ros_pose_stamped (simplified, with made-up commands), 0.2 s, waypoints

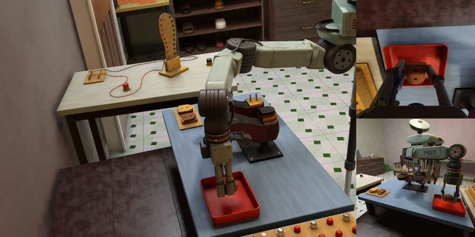R 587 517 72, -1 0 -100, 28 -96 0, 50. Base. Camera 474 1364 757, 21 -85 -48, -98 -16 -13
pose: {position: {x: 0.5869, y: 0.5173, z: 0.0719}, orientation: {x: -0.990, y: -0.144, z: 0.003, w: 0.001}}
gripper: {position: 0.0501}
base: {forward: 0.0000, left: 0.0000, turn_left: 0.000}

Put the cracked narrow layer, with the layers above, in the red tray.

pose: {position: {x: 0.5866, y: 0.5168, z: 0.0710}, orientation: {x: -0.990, y: -0.144, z: 0.002, w: 0.001}}
gripper: {position: 0.0406}
base: {forward: 0.0001, left: -0.0001, turn_left: 0.000}
